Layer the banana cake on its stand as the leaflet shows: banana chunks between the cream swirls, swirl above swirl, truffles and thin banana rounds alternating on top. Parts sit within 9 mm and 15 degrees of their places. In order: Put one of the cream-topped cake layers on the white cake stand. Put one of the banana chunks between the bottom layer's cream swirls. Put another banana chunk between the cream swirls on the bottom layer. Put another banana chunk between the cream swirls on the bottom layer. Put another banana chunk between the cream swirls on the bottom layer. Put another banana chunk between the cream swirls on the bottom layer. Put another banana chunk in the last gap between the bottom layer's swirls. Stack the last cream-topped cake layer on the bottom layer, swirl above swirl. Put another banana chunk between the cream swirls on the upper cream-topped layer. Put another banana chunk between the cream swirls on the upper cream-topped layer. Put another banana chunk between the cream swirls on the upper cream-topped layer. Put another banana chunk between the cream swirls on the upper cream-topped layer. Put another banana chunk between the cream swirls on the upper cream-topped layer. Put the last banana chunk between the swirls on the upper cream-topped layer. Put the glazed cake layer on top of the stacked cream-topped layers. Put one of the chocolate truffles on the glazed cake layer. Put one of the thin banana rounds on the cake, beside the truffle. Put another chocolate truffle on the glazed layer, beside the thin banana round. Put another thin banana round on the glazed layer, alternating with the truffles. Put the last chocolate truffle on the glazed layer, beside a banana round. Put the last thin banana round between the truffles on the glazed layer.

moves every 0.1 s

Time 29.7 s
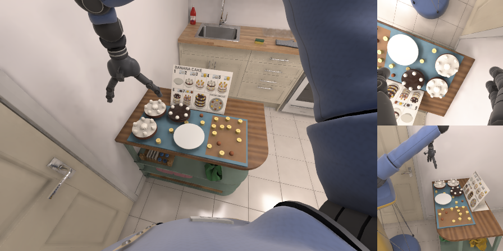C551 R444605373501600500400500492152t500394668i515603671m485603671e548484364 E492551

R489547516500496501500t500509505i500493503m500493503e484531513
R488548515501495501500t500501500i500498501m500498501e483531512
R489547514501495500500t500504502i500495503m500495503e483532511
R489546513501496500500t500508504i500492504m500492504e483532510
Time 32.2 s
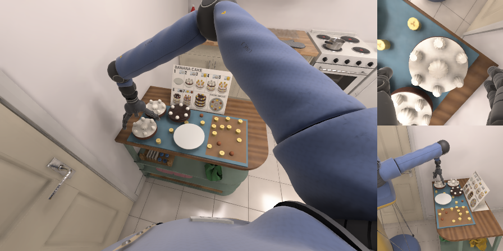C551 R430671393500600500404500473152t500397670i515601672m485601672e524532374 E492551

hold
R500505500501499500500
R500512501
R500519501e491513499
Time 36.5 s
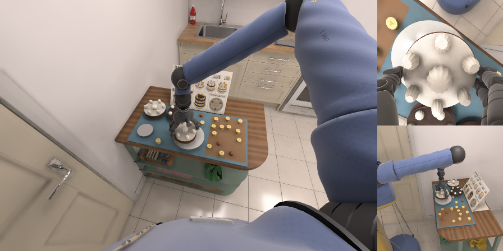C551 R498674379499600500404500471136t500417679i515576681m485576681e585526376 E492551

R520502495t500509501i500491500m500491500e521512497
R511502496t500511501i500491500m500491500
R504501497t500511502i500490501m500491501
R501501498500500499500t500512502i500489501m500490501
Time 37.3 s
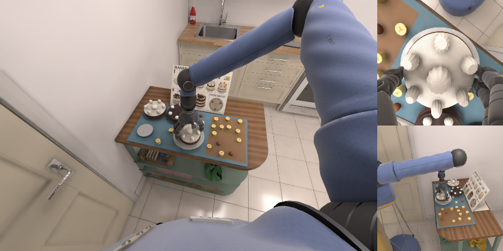C551 R503676378500600500404500471129t500421678i515572680m485572680e592529375 E492551

R499504502500499500500t500508501i500492501m500493501
R499506502t500507501i500493501
R499506501t500506501
R499504499t500508501i500492500m500492500
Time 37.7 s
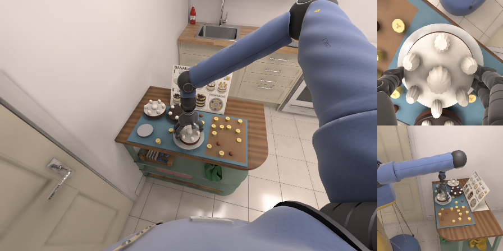C551 R503680379500600500404500470128t500421678i515572680m485572680e591532375 E492551

R499502498
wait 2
Rm500494501
hold
R499499499t500506501i500495501m500495501
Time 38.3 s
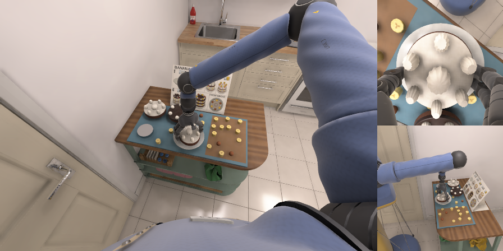C551 R503680379500600500404500471126t500422677i515571679m485571679e591533376 E492551

Rt500502500i500498500m500498500
Rt500499500i500501500m500501500
Rt500498500i500502500m500502500
Rt500497500i500503500m500503500
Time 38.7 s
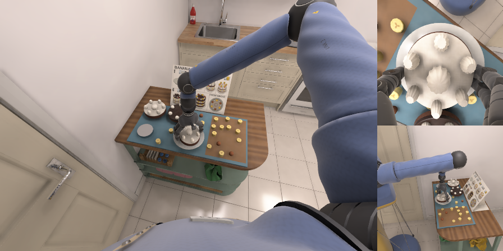C551 R503681379500600500404500471130t500420677i515572679m485572679e591533376 E492551

Rt500496500i500504500m500504500
Rt500494501i500511500m500513500
Rt500488498i500519497m500515498
Rt500491499i500517497m500515497
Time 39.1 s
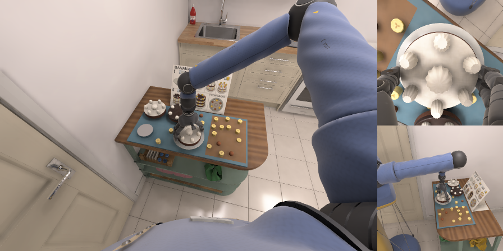C551 R503680379500600500404500471151t500412677i515585679m485585679e591533376 E492551

Rt500495499m500510498
Rt500497499
Rt500497499m500502500
Rt500498499
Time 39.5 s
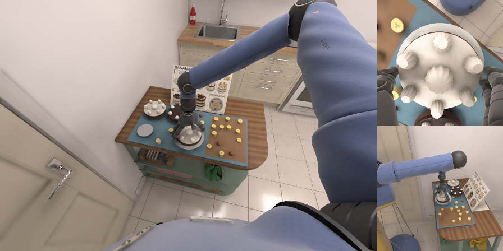C551 R503680379500600500404500471152t500405675i515595676m485595676e591533376 E492551

hold
hold
hold
Rm500500499
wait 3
R499498499
R499494499
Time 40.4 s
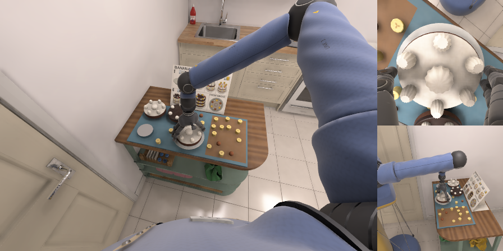C551 R503680379500600500404500471152t500404674i515595676m485595676e591533376 E492551

R500490499
R500483499
R499477499e504486497
R499475500e505482496
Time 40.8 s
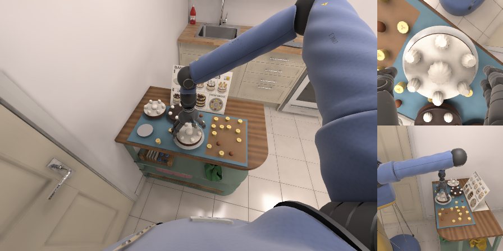C551 R503672379500600500404500471152t500404674i515595676m485595676e592528375 E492551

R499477499499500500500e506484496
R499482499
R499489499
R499495499
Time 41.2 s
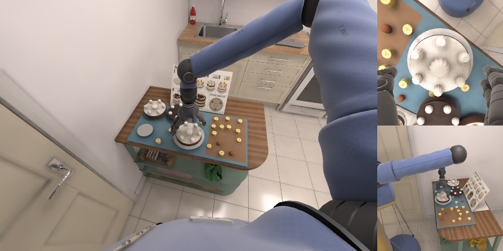C551 R503666380500600500404500471152t500404674i515595676m485595676e594522374 E492551

hold
hold
hold
R500495499501501500500t500510502i500489502m500492502
R501492501501502500500t500514502i500486502m500489502
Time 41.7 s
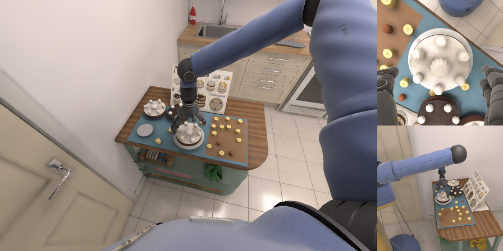C551 R503665380500600500404500472152t500410676i515589678m485591677e594522373 E492551

R503489505500503499500i500490501m500491502
R506488508500505499500t500509500i500489500m500488501
R509489512500508500500t500507500i500488500m500487500
R512492515500511500500t500506500i500488500m500488500
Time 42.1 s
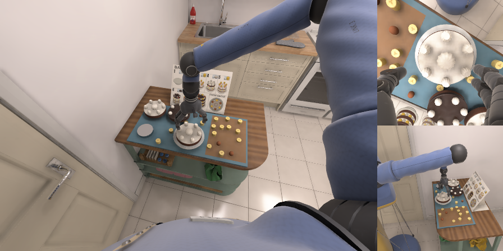C551 R506661384500600500402500479132t500421677i515575678m485577678e598519372 E492551

R513494516500511500500t500505500i500488500m500488500
R512497516500511500500t500506500i500488500m500488500
R512499516501511500500t500507500i500488500m500488500e510502497
R512501516501511500500t500508500i500488500m500488500
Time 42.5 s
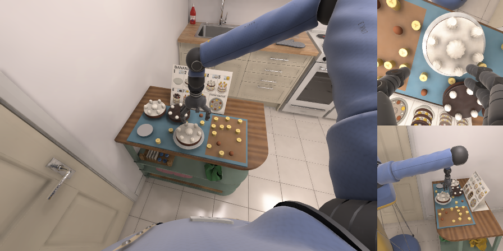C551 R512660392500600500400500498107t500430677i515559678m485560678e603520370 E492551

R512502516500511500500t500509500i500488500m500488500
R512504515500511499500t500509500i500488500m500488500
R512505515501511499500t500510500i500488500m500488500
R511507515501511500500t500510500i500488500m500488500
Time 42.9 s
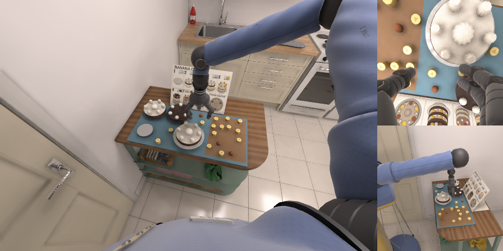C551 R517662399500600500401500513085t500440677i515546678m485548678e606522370 E492551

R511509514500511500500t500510500i500488500m500488500
R510510513500511500500t500510500i500488500m500488500
R509511513501511500500t500511500i500495500m500490500e502510501
R509514511501511500500t500512500i500495500m500495500
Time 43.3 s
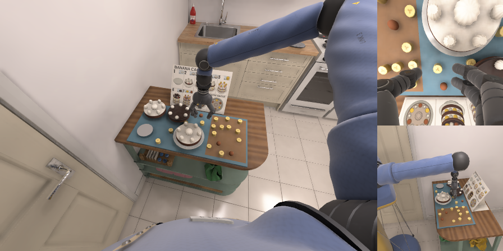C551 R522668406500600500405500532056t500454677i515533678m485533678e608527369 E492551

R507515509501511500500t500512500m500497500
R506517507501511500500t500512500
R505517506500510500500t500505499i500495499m500495499
R503516504500509500500t500503500i500499500m500499500
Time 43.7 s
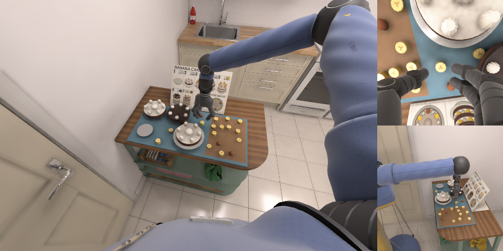C551 R526676410500600499412500547041t500466676i515529678m485529678e609534370 E492551

R501514502501508500500t500502500i500501500
R500513500501505500500
R500509500501503500500e496508502
R499505499m500501500
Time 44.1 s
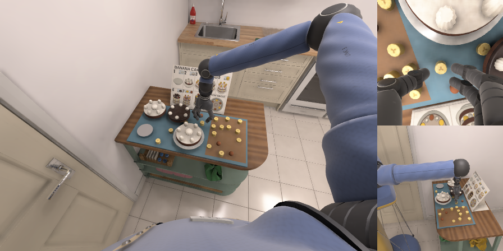C551 R526682410500600500416500553040t500468677i515530678m485530678e609538371 E492551

hold
hold
R500499499
hold
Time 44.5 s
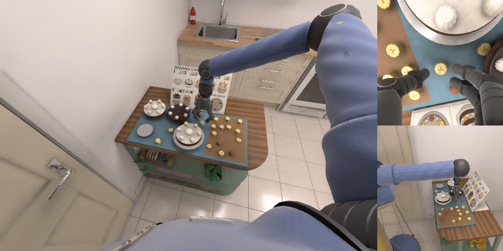C551 R526682410500600500416500553040t500468677i515530678m485531678e609538371 E492551

hold
R500504499
R500510499
R500513499
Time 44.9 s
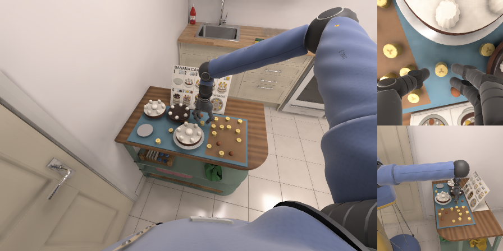C551 R526686410500600500416500554040t500468677i515531678m485531678e609540371 E492551

R499513499500500500500
R499511499
R500506499
R500501499
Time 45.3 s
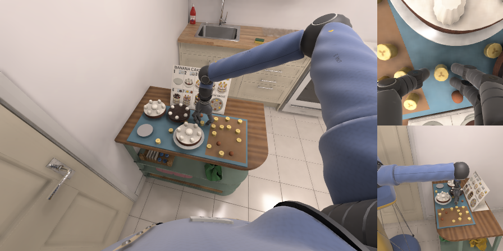C551 R526690410500600500416500554040t500468677i515531678m485531678e608544371 E492551

hold
hold
Rt500508500i500492500m500492500
Rt500512500i500488500m500488500
Rt500512500i500488500m500488500
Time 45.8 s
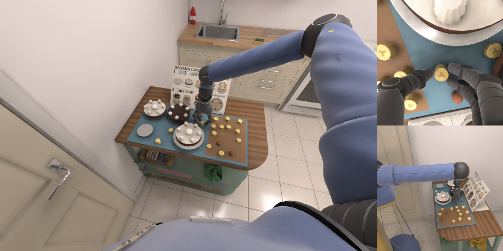C551 R526690410500600500416500554028t500475677i515525678m485525678e608544371 E492551

Rt500502499i500498499m500498499
Rt500504498i500498499m500498499
Rt500508497i500495498m500496498
R499496499t500508497m500495498
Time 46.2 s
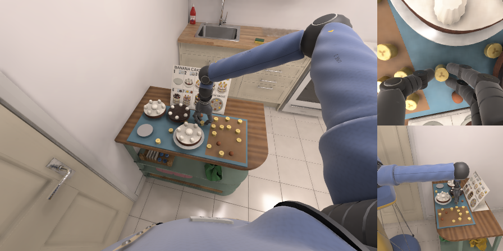C551 R526690410500600500416500554020t500479676i515522678m485521678e608544371 E492551

R499490499i500494498m500494498
R499481498t500507498i500493498m500494498e501489499
R497472498500501500500e503484498
R493463496500503500500e501482498
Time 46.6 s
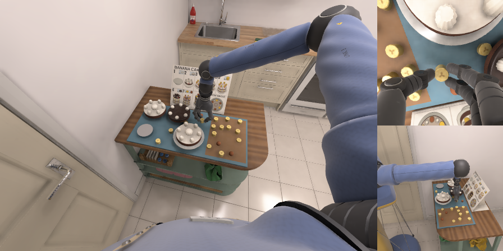C551 R526681410500600500416500555019t500479676i515521678m485521677e609539371 E492551

R488456493500505499500e500478498
R479457487500505499500e494478500
R471462483500505500500e488482502
R464471480499505500500e481487505
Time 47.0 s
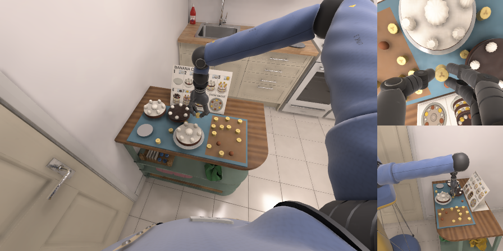C551 R516663405500600501421499561019t500479676i515521678m485521677e607529370 E492551

R460481476499505499500
R457490476500505499500
R460498476500505500500
R466503479499504501500e474508508
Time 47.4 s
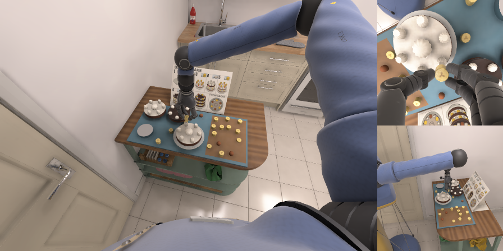C551 R501660396500600501425500566019t500479676i515521678m485520677e595528374 E492551

R473506483499503500500e477507507
R481506488500502500500e483509505
R489506493e493507502
R494503496
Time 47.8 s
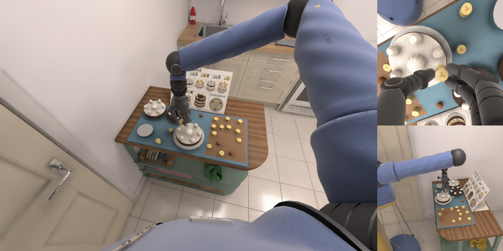C551 R492663390501600500427500569019t500479676i515521678m485520677e587530376 E492551

hold
hold
hold
R499505498
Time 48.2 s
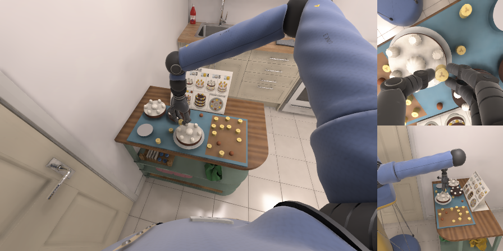C551 R491663390500600500427500569019t500479676i515521678m485520677e587530376 E492551

R500511498500500501500
R500515498
R500515498
R499511499
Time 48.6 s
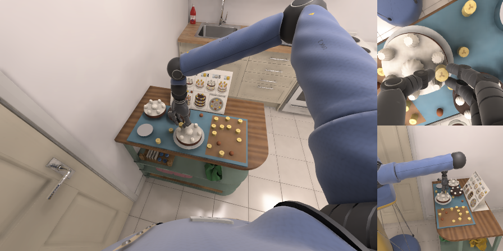C551 R492670390500600499427500569019t500479676i515521678m485520677e587535377 E492551

R499506499
hold
hold
hold
R499499499t500503499i500497499m500497500
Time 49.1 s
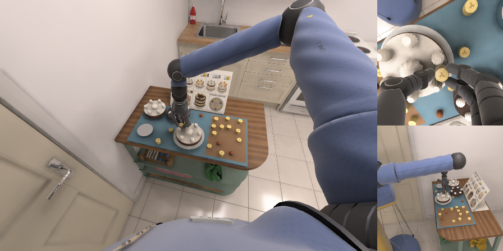C551 R492672390499600500427500569019t500479676i515521678m485520677e587536377 E492551

Rt500501500i500499500m500499500
Rt500498500i500502500m500502500
Rt500497500i500503500m500503500
hold
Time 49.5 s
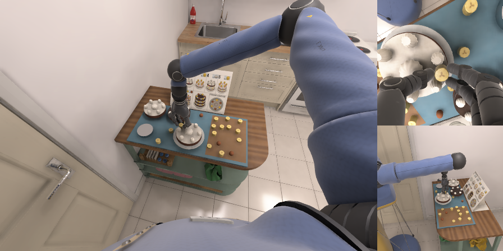C551 R492672390499600500427500569023t500477676i515523678m485522678e587536377 E492551

hold
R499496499501500499500t500499500
R499491499t500499500
R498483498t500498500e500488499
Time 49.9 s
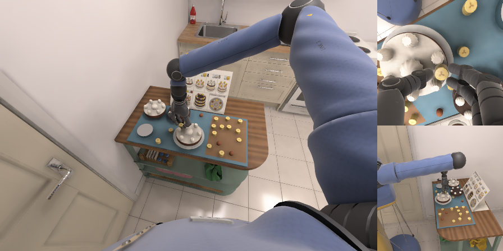C551 R491670390500600501427500569026t500476676i515524678m485524678e586535377 E492551

R497473497500498500500m500501500
R488473494500493500500
R477484489500488499500
R468495487500484499500
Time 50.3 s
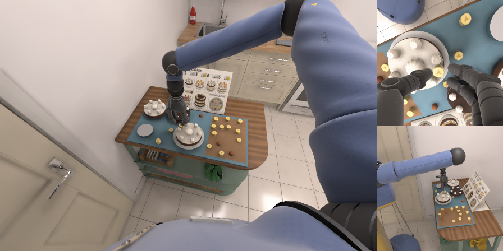C551 R486661387500600501421500561028t500474676i515524678m485524678e582529377 E492551

R465505486500483500500e467502505
R467512485500483500500e465504504
R469514485500483500500
R471516486500483500500
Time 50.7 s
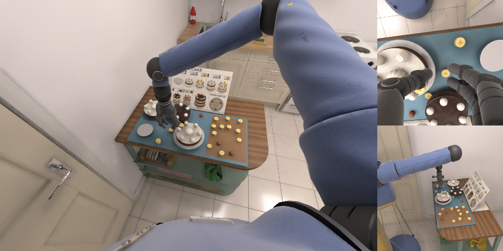C551 R472666381500600500408500538028t500474676i515524678m485525678e568530379 E492551

R471518487500483500500
R473520486500483500500
R475519488500485500500e473512501
R479518490500487501500e477510500
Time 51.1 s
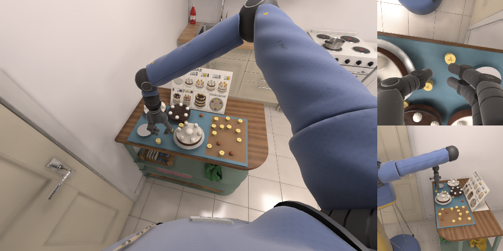C551 R461675376501600500401501514028t500474676i515524678m485525678e554535379 E492551

R483516492500489501500
R490513494501493500500
R494509496
R497505498500499501500
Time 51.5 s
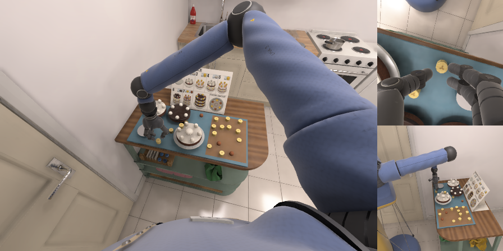C551 R456681374501600501400501502028t500474676i515524678m485525678e547539379 E492551

hold
hold
hold
R498505498t500494500i500506500m500506500
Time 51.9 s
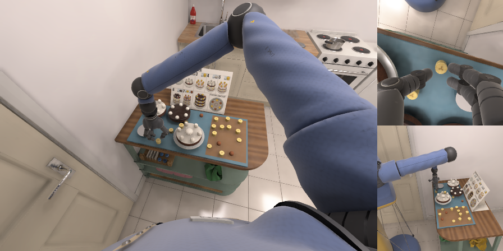C551 R455682374500600500400500502028t500474676i515524678m485525678e548539379 E492551

R498511497500500499500
R499514498
R499514499
R499511499i500501500
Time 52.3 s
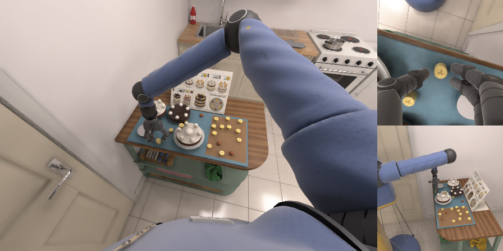C551 R455688374500600500400500502039t500468676i515530678m485530678e546544379 E492551

R500507498
hold
hold
hold
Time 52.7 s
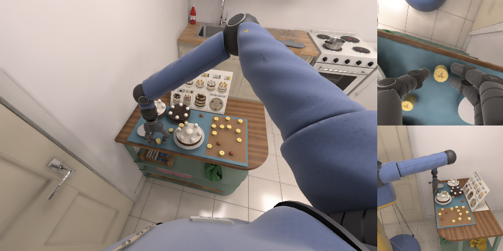C551 R455690373500600500400500502040t500468676i515530678m485530678e546546380 E492551

Rt500508500i500492500m500492500
Rt500512500i500488500m500488500
Rt500512500i500488500m500488500
R499499499t500502500i500499500m500498500
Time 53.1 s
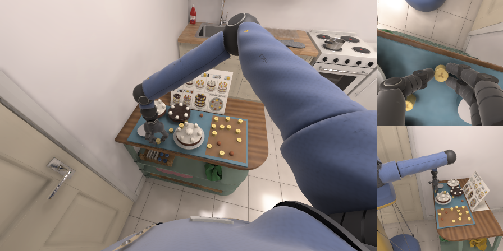C551 R455690373500600500400500502022t500477677i515521678m485522678e546546379 E492551

Rt500503498i500499499m500498498
Rt500507497i500497498m500495498
R499497499i500495498m500494498
R499492499t500507497i500494498m500493498e503494501
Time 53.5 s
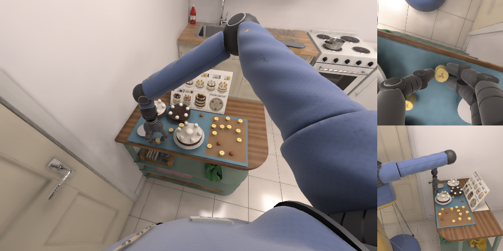C551 R455689373500600500400500502020t500479676i515520677m485522678e546546379 E492551

R504485500500499501500t500507498e507490500
R512480500500497500500t500505498i500496499e516484501
R521476499500495500500t500504499i500497499m500495498e522480500
R528470501500492500500m500495499
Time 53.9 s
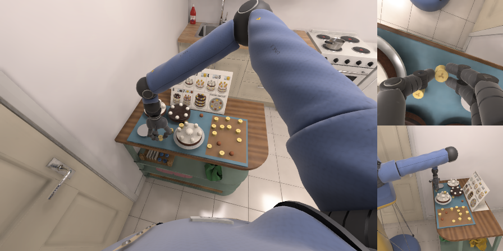C551 R462680374500600501400500496019t500479676i515520677m485521678e552537380 E492551

R533471501499490500500
R534470501499490500500t500506498
R534473500499490499500i500496499m500494498e533476496
R532476501500491499500t500507498m500493498e530476495
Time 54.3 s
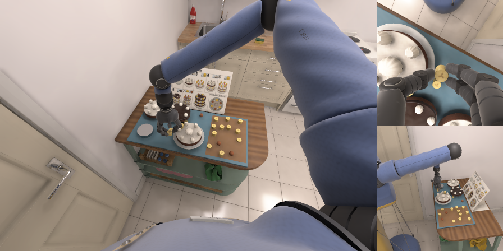C551 R477668375499600500402499480019t500479676i515520677m485521678e568526378 E492551

R528481501500492499500i500495499
R523486500499494499500t500506498i500496499m500494498
R517492500499496499500t500505498i500497499
R511498500t500504499m500495499
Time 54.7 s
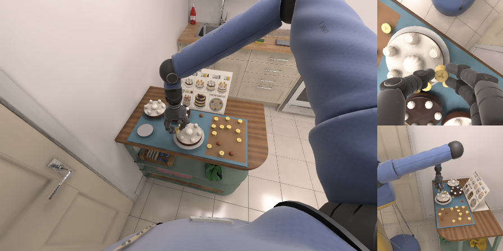C551 R486664375499600500404499473019t500479676i515519677m485521678e578520376 E492551

R505501499500499500500
hold
hold
hold
R500505498500500499500
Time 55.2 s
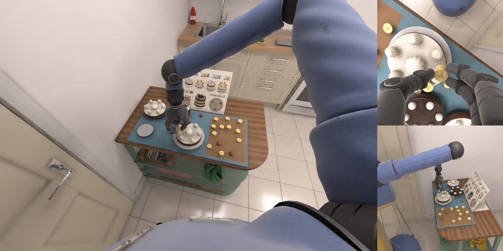C551 R488664375499600500404499472019t500478676i515519677m485521678e580521376 E492551

R501511498
R500514498500500499500e494509502
R500514499
R499510499
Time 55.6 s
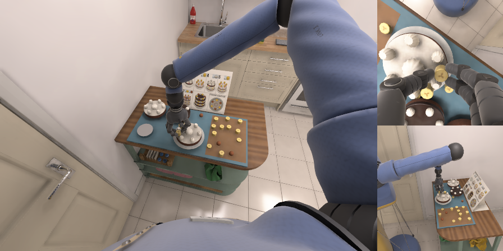C551 R488670375501600499404501472019t500478676i515519677m485521678e577524377 E492551

R499506499
Ri500498500m500495498
hold
hold
